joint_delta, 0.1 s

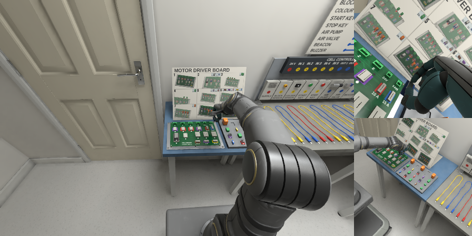R joints 3 4 -13 107 24 32 -29, 519 -73 91, 6 5 -100, 100 -3 6, 6, tips 14 25 90, 15 50 91, 5 37 59. Torso joints 371. Base. Camera 23 153 550, 74 -5 -67, -6 -100 0

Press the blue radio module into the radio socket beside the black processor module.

R441451541566392470671499t500501500i500499499m500500500 B500500500
